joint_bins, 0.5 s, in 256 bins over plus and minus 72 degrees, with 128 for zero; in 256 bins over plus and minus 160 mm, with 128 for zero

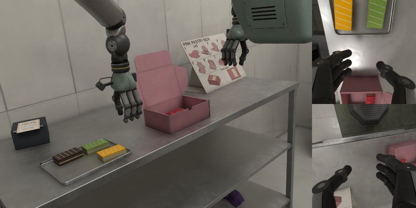R joints 108 66 -113 127 -71 6 63, 416 -265 998, 1 18 -98, 4 98 18, 53, tips 0 -36 145, 23 35 147, 0 35 146, -23 34 147. L joints 100 43 -121 108 -64 -3 -30, 498 244 906, 4 0 -100, 100 -4 4, 53, tips 0 36 145, 23 -35 147, 0 -35 147, -23 -35 147. Torso joints 794. Base. Camera -317 743 1214, 76 -59 -29, -63 -77 -10

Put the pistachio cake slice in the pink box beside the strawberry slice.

128 128 128 128 128 128 128 109 128 128 128 128 128 128 128 128 128 128 128 128 127 139 121 105 132 139 94 108 128 128 128 128 128 128 128 128 128 128 128 128 128 128 128 128
